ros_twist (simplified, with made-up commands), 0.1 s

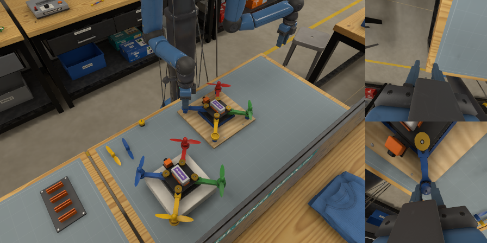R 317 -207 872, 0 0 -100, 88 -47 0, 25. L 191 480 910, 0 0 -100, 18 -98 0, 33. Base. Camera 1003 -582 1720, -55 29 -78, 47 89 0

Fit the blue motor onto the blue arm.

right_twist: {linear: {x: 0.003, y: -0.001, z: -0.018}, angular: {x: 0.00, y: 0.00, z: 0.00}}
right_gripper: {position: 0.000}
left_twist: {linear: {x: 0.000, y: 0.000, z: 0.000}, angular: {x: 0.00, y: 0.00, z: 0.00}}
left_gripper: {position: 0.033}
cmd_vel: {linear: {x: 0.000, y: 0.000}, angular: {z: 0.00}}
